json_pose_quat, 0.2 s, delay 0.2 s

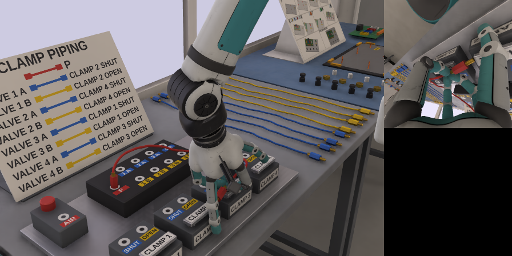R 404 248 70, 0 -41 -91, 100 1 0, 1, tips 0 -7 133, 89 -30 145, 5 7 132, -6 7 133, -89 -29 145. Base. Camera -2 843 558, 57 -69 -45, -77 -64 -1
{"arm": {"position": [0.404, 0.248, 0.070], "rotation": [0.147, 0.688, 0.695, -0.147], "gripper": 0.001, "thumb": [0.000, -0.007, 0.133], "index": [0.089, -0.030, 0.145], "middle": [0.005, 0.007, 0.132], "ring": [-0.006, 0.007, 0.133], "little": [-0.089, -0.029, 0.145]}, "base": [0.000, 0.000, 0.000]}

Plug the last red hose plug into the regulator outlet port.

{"arm": {"position": [0.403, 0.261, 0.085], "rotation": [0.147, 0.692, 0.692, -0.144], "gripper": 0.000, "thumb": [0.000, 0.003, 0.124], "index": [0.089, -0.029, 0.145], "middle": [-0.001, -0.001, 0.125], "ring": [0.002, -0.002, 0.125], "little": [-0.089, -0.028, 0.145]}}
